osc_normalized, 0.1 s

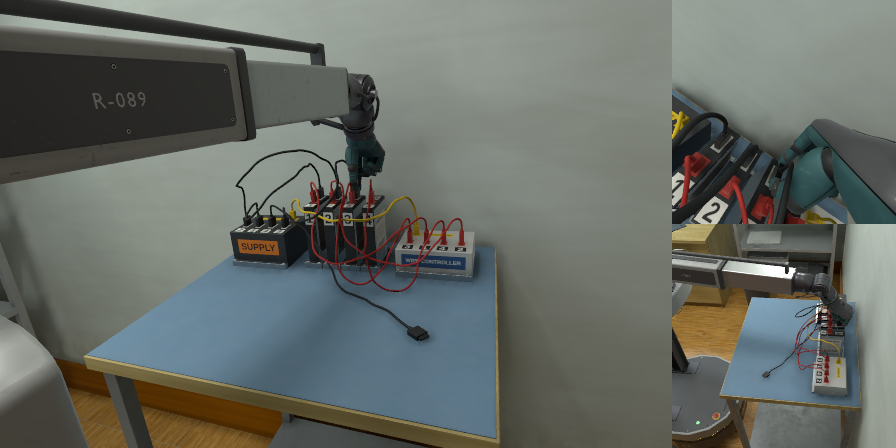R 866 -51 174, -11 11 -99, 99 -1 -11, 2, tips 15 31 122, 16 63 122, 7 33 78, -8 29 71, -17 30 61. Base. Camera 3 -329 386, 88 35 -31, 34 -94 -9

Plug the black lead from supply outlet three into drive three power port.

[-0.005, 0.000, -0.008, 0.006, -0.032, -0.001, 1.00, 0.000, 0.000, 0.000, 0.000, 0.000, 0.000, 0.002, -0.002, -0.008, 0.000, -0.002, -0.007, 0.000, 0.000, 0.000, 0.000, 0.000, 0.000]
